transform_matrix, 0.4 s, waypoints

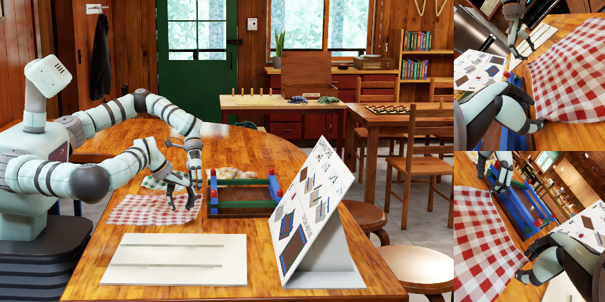R 513 -95 1054, 0 0 -100, 95 32 0, 30, tips 13 18 104, 18 60 105, 3 61 106. L 535 118 1051, 0 0 -100, -33 94 0, 30, tips 13 -18 104, 18 -60 105, 3 -61 105. Base. Camera 695 -1695 1626, -3 97 -24, 100 3 0
right matrix: -0.317 0.948 0.005 0.513 0.948 0.317 -0.003 -0.095 -0.004 0.004 -1.000 1.054; gripper: 0.030; thumb: 0.013 0.018 0.104; index: 0.018 0.060 0.105; middle: 0.003 0.061 0.106
left matrix: -0.943 -0.332 -0.004 0.535 -0.332 0.943 0.002 0.118 0.003 0.003 -1.000 1.051; gripper: 0.030; thumb: 0.013 -0.018 0.104; index: 0.018 -0.060 0.105; middle: 0.003 -0.061 0.105
base: 0.000 0.000 0.000

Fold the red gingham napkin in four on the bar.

right matrix: -0.505 0.863 -0.001 0.479 0.863 0.505 -0.001 -0.087 -0.001 -0.001 -1.000 1.061; middle: 0.003 0.060 0.105
left matrix: -0.962 -0.273 0.001 0.533 -0.273 0.962 0.002 0.103 -0.001 0.002 -1.000 1.057; gripper: 0.031; thumb: 0.013 -0.017 0.105; index: 0.018 -0.061 0.105; middle: 0.003 -0.060 0.105
